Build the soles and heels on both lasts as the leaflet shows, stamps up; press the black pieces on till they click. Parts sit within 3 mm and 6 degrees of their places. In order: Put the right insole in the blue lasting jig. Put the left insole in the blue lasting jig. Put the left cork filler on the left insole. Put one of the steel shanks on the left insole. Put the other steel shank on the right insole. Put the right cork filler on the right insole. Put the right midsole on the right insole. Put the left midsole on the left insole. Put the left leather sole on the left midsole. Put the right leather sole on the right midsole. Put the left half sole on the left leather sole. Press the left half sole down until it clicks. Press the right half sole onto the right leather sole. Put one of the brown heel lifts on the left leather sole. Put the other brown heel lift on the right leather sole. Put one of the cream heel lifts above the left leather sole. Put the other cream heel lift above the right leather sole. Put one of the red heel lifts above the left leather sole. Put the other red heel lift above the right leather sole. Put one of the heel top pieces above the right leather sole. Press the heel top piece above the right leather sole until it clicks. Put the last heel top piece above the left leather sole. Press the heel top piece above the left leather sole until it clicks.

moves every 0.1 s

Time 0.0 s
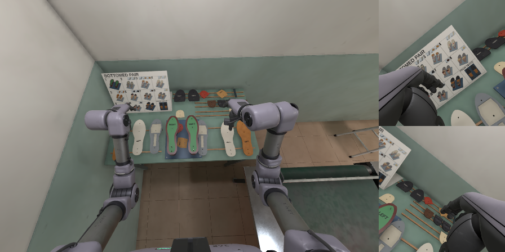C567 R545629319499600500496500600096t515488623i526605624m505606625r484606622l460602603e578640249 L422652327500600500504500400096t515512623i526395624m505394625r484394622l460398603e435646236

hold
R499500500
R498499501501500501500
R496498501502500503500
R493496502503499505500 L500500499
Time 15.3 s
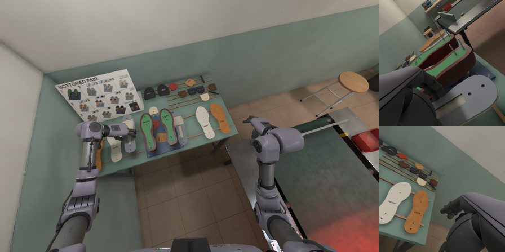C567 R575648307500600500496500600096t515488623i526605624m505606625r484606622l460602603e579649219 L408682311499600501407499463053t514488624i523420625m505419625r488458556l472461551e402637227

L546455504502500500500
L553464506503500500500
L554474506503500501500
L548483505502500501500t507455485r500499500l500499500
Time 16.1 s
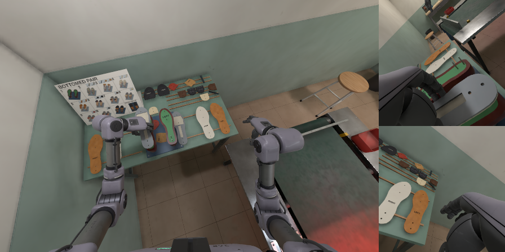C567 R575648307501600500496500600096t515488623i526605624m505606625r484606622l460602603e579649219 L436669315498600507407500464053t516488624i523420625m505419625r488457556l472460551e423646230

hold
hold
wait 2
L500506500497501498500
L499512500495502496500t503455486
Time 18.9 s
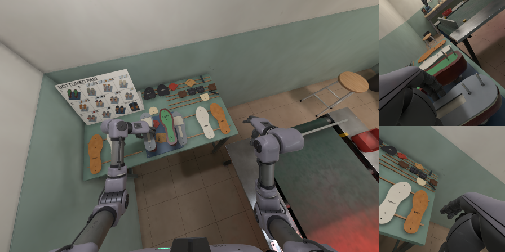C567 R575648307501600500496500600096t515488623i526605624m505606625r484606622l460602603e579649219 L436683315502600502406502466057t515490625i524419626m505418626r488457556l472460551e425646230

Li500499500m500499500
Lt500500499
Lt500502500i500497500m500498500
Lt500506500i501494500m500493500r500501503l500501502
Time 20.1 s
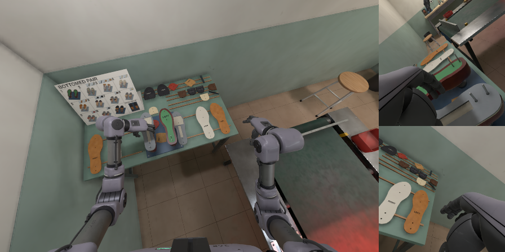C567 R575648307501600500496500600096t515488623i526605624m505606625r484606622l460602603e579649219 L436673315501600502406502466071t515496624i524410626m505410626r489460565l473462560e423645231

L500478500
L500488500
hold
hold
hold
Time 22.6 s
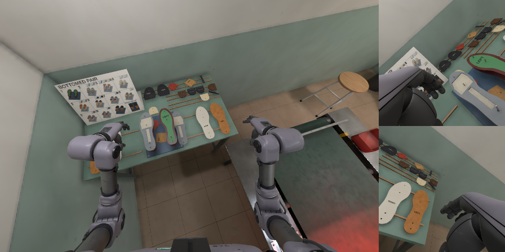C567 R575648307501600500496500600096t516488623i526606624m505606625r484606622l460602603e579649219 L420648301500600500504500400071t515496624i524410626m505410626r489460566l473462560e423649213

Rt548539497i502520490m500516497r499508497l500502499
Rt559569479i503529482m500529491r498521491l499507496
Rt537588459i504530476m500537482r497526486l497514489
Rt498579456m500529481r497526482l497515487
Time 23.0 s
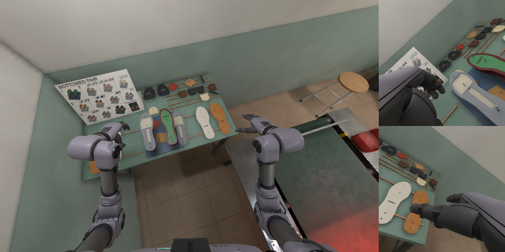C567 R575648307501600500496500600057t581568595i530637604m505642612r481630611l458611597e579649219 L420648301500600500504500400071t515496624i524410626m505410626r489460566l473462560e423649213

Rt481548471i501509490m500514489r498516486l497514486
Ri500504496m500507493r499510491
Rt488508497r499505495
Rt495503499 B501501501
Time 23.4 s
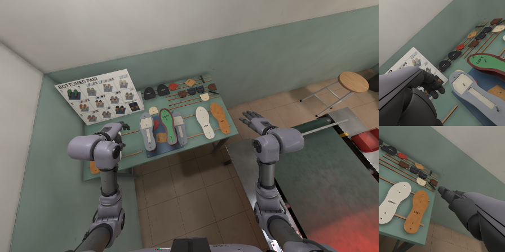C567 R575648307501600500496500600031t559602575i530644597m505653602r480644598l456619589e579649219 L420648301500600500504500400071t515496624i524410626m505410626r489460566l473462560e423649213

Rt495503499 B505507511
Rt499501499 B512518528
Rt498501499 B518527543
L496498502 B520530546
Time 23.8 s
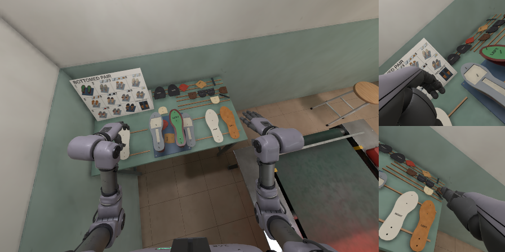C567 R575648307501600500496500600030t556604574i530644597m505653602r480645598l456620589e579649219 L420648301500600500504500400071t515496624i524410626m505410626r489460566l473462560e423649213

Rt499500500 B516523536
B507511517
hold
hold
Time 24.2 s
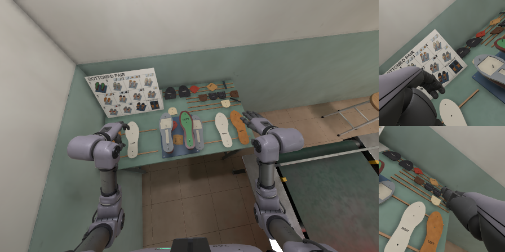C567 R575648307501600500496500600030t555604574i530644597m505653602r480645598l456620588e579649219 L420648301500600500504500400071t515496624i524410626m505410626r489460566l473462560e423649213

hold
hold
hold
hold
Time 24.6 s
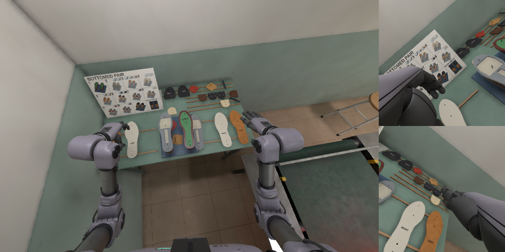C567 R575648307501600500496500600030t555604574i530644597m505653602r480645598l456620588e579649219 L420648301500600500504500400071t515496624i524410626m505410626r489460566l473462560e423649213

hold
hold
R494510502501496501500
R487521504502492502500
R478534505503487504500
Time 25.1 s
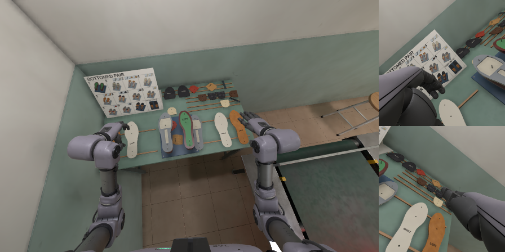C567 R572652308499600501491499600030t555604574i530644597m505653602r480645598l456620588e577650217 L420648301500600500504500400071t515496624i524410626m505410626r489460566l473462560e423649213

R472543507503483505500
R469549508504481505500
R468550509506481504500
R466552508507480504500
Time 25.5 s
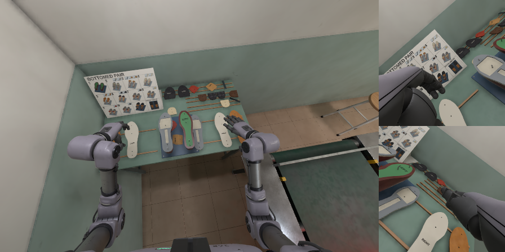C567 R560672311492600506466492594030t555604574i530644597m505653602r480645597l456620588e568652211 L420648301500600500504500400071t515496624i524410626m505410626r489460566l473462560e423649213

R467550508506481505500
R468551509506481505500
R468551510507481504500
R467551509508480503500
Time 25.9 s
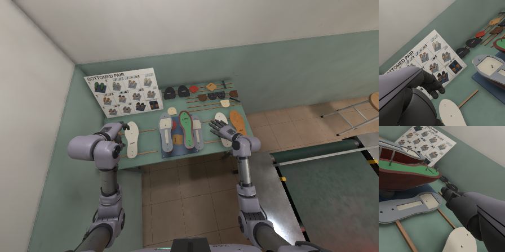C567 R546693315484598511442482580030t555604574i530644597m505653602r480645597l456620588e562652212 L420648301500600500504500400071t515496624i524410626m505410626r489460566l473462560e423649213

R468549508508481503500
R472544508508483503500
R476538507507486503500
R482527505505490502500
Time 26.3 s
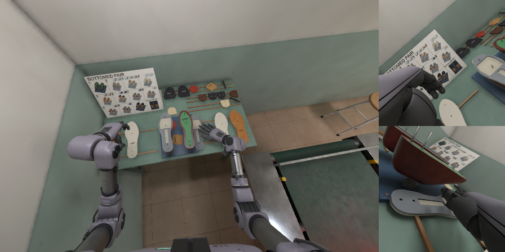C567 R534711319477596516426472561030t555604574i530644597m505653602r480645598l456620588e559652220 L420648301500600500504500400071t515496624i524410626m505410626r489460566l473462560e423649213

R488519503503493501500
R494509502
R499502501501499500500
R500500500
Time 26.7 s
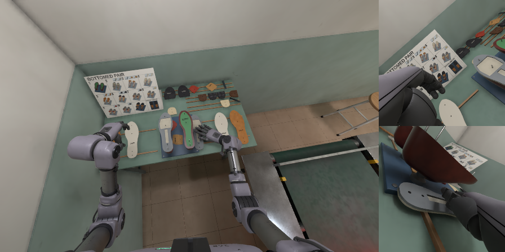C567 R530716320475595518422469555030t555604574i530644597m505653602r480645598l456620588e558651224 L420648301500600500504500400071t515496624i524410626m505410626r489460566l473462560e423649213

hold
R499500501
R492501506
R486504510
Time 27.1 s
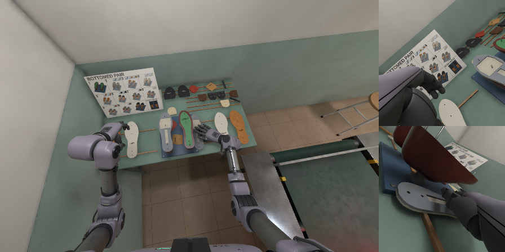C567 R528717321475595518422469555030t555604574i530644597m505653602r480645598l456621587e557651225 L420648301500600500504500400071t515496624i524410626m505410626r489460566l473462560e423649213

R488507508
R496510503
R505509500
R510507501i500498502
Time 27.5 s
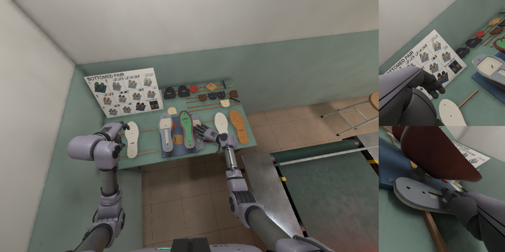C567 R527720323475595518422469555031t555604574i531645595m505654601r480645598l456621587e555650229 L420648301500600500504500400071t515496624i524410626m505410626r489460566l473462560e423649213

R514504503i500498502l500500499
R517503503
R520502502l500502498
R521501502
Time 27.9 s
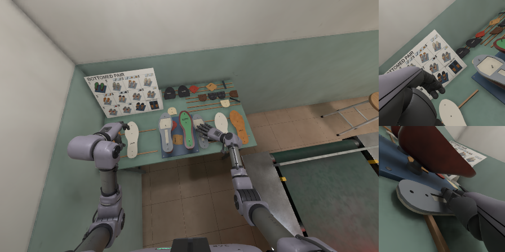C567 R533720324474595519422468554031t555604574i531645594m505654601r480645598l456620588e560650231 L420648301500600500504500400071t515496624i524410626m505410626r489460566l473462560e423649213

R520498502i500497503l499502497
R516491502498500499500i500496504m500498502
R508478502496500495500m500499500
R501466502494500491500i500500501l500500499
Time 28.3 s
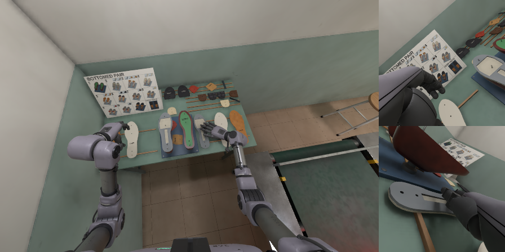C567 R540714325479597515421474555028t555604574i530642598m505652603r480645598l456620588e564650231 L420648301500600500504500400071t515496624i524410626m505410626r489460566l473462560e423649213

R496457502491500487500i500501499m500501499l500500499
R497455502489500485500i500501499l500500499
R498462502491500487500l499503496
R499473501493500491500
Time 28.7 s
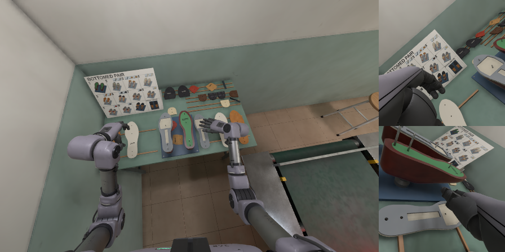C567 R539698325497600502418496557030t555604574i530643597m505654602r480645597l457619590e555649232 L420648301500600500504500400071t515496624i524410626m505410626r489460566l473462560e423649213

R499487500496500495500
hold
hold
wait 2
Rt511492504i499495505m500498502r500498502
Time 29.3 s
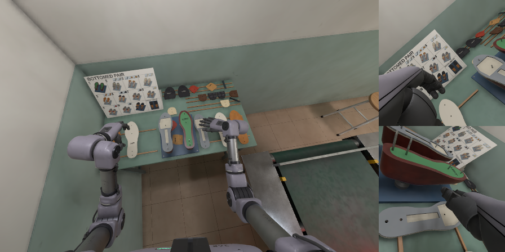C567 R539696325500600500418500558030t555604574i530643597m505653602r480645597l456619589e553649234 L420648301500600500504500400071t515496624i524410626m505410626r489460566l473462560e423649213

Rt523467521i498484516m500487512r503475518l501495505
Rt514438538i497475521m500470519r507430520l509461517
Rt479415545i497474519m500464519r508404485l515427499
Rt441415529i497477512m500468511r506425452l514429466
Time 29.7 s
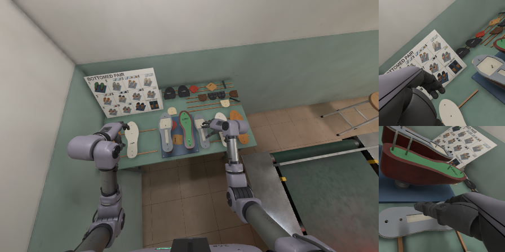C567 R539696325500600500418500557062t571545612i527619618m505625621r487573616l466577606e553649234 L420648301500600500504500400071t515496624i524410626m505410626r489460566l473462560e423649213

Rt446446512i499486506m500481504r502467451l508460457
Rt467471499
Rt488489497r500500492
Rl500500495
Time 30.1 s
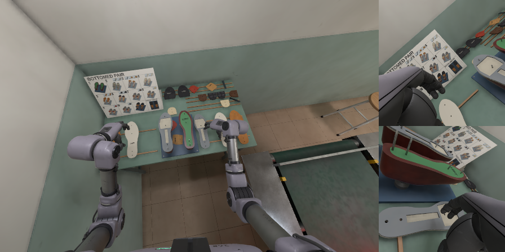C567 R539696325500600500418500557096t518491624i526606624m505607625r489540568l473537564e553649234 L420648301500600500504500400071t515496624i524410626m505410626r489460566l473462560e423649213

Rt498503500i500497501m500498500r500500499
R504495500t499508501i499491501m500494500
R509487500500498500500t500511501i499488501m500491500
R515476501500496500500i499493501m500490501
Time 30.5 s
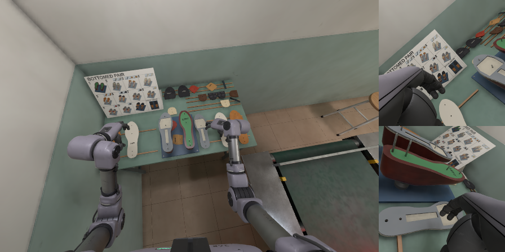C567 R541693325500600500418500557088t515496624i525597625m505601625r489540566l473537560e554649234 L420648301500600500504500400071t515496624i524410626m505410626r489460566l473462560e423649213

R520468501500496500500t500506500i499494500
R521466501500496500500t499505500m500494500
R520469500499496500500i500499500m500499500
R515477500499496500500t500501500i500499500m500497500
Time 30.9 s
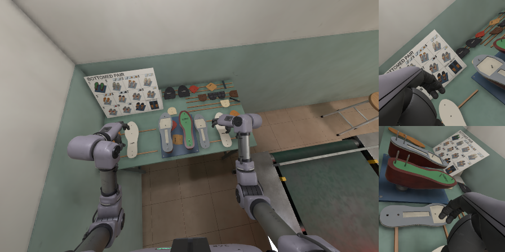C567 R548681325500600500415500552074t515502624i525591625m505593625r489540566l473537559e563648237 L420648301500600500504500400071t515496624i524410626m505410626r489460566l473462560e423649213

R510483500
R505491500500499501500
R502497500m500499500
hold
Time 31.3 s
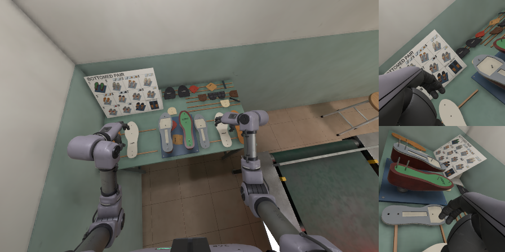C567 R552675325500600500413500550073t515503624i524590625m505591625r489540566l473537559e567647238 L420648301500600500504500400071t515496624i524410626m505410626r489460566l473462560e423649213

hold
B499499502
B497496510
B493491523
B488486538
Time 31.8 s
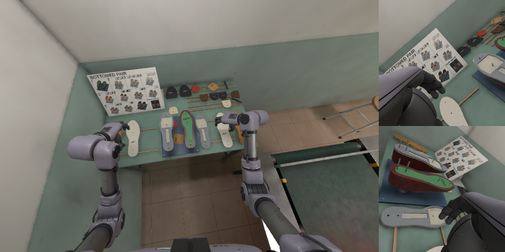C567 R552675325500600500413500550073t515503624i524590625m505591625r489540566l473537559e567647238 L420648301500600500504500400071t515496624i524410626m505410626r489460566l473462560e423649213

B484481551
B481476562
B479473570
B478472574
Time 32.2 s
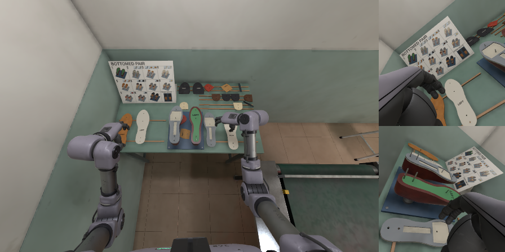C567 R552675325500600500413500550073t515503624i524590625m505591625r489540566l473537559e568647239 L420648301500600500504500400071t515496624i524410626m505410626r489460566l473462560e424649210

B478471576
B479472572
B480473569
B483477560
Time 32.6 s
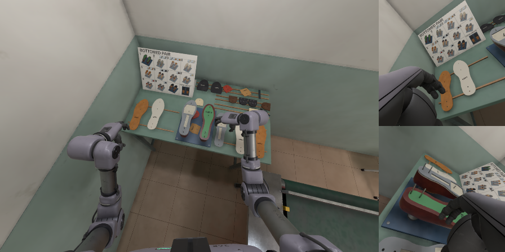C567 R552675325500600500413500550073t515503624i524590625m505591625r489540566l473537559e567647239 L420648301500600500504500400071t515496624i524410626m505410626r489460566l473462560e423649213

B486483547
B489488535
B494493519
hold
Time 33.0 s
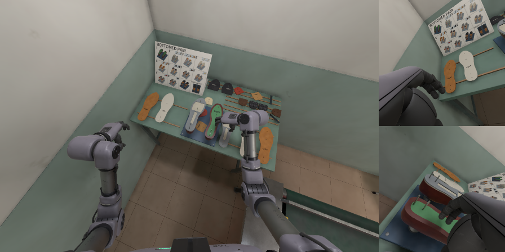C567 R552675325500600500413500550073t515503624i524590625m505591625r489540566l473537559e567647239 L420648301500600500504500400071t515496624i524410626m505410626r489460566l473462560e423649213

hold
hold
hold
hold
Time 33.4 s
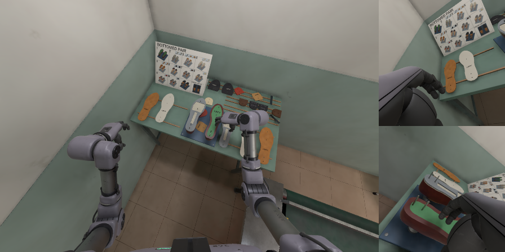C567 R552675325500600500413500550073t515503624i524590625m505591625r489540566l473537559e567647238 L420648301500600500504500400071t515496624i524410626m505410626r489460566l473462560e423649213

hold
hold
R503491500
R508485501
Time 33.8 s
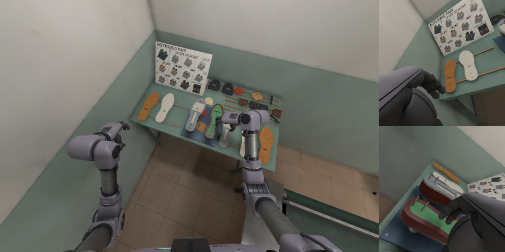C567 R553673325500600500413500550073t515503624i524590625m505591625r489540566l473537559e568647239 L420648301500600500504500400071t515496624i524410626m505410626r489460566l473462560e423649213

R522500504500498500500
R532524505500497500500
R532543502500496500500
R522549500500496500500
